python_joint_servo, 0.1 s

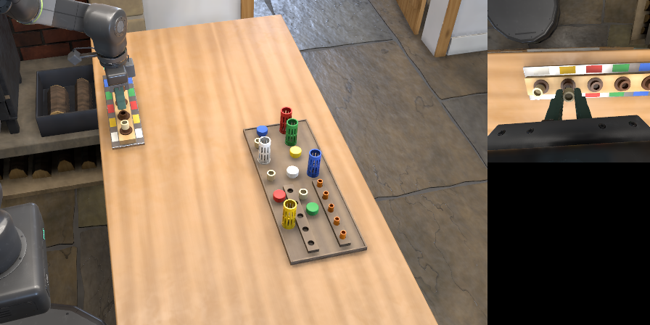R joints -51 35 92 0 53 51, 404 320 71, 0 0 -100, 0 100 0, 18. Torso joints 448. Base. Camera 359 -895 1040, 20 68 -71, 96 -28 0
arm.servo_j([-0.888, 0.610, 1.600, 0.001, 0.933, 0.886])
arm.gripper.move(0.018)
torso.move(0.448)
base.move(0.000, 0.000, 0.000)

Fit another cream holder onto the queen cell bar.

arm.servo_j([-0.887, 0.619, 1.602, 0.000, 0.922, 0.885])
arm.gripper.move(0.000)
